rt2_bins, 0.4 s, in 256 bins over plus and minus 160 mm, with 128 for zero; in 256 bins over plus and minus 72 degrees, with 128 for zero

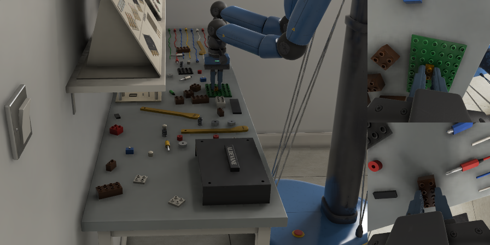R 363 -381 813, 0 0 -100, -19 -98 0, 24. L 397 -99 805, 0 0 -100, -100 0 0, 15. Base. Camera 575 1743 1505, -3 -91 -42, -100 3 -1

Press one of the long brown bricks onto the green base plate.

0 130 141 153 126 126 144 217 127 128 134 128 127 132 213 128 128 128
